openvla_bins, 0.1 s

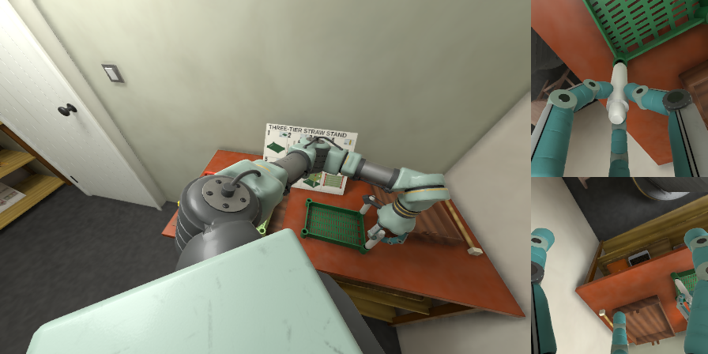R 428 303 229, 0 70 71, -38 -66 65, 142, tips 0 -82 147, 71 41 147, -71 41 147. L 379 195 593, 0 70 71, 26 -69 68, 15, tips 0 14 145, 14 -8 146, -14 -9 146. Base. Head 67 46. Camera 698, 0 -70 -71

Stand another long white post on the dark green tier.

128 128 128 128 128 128 255 128 128 128 128 128 128 128 128 128 127 130 132 128 128 128 48 128 128 128 128 128 128 128 128 128 128 128 128 128 128
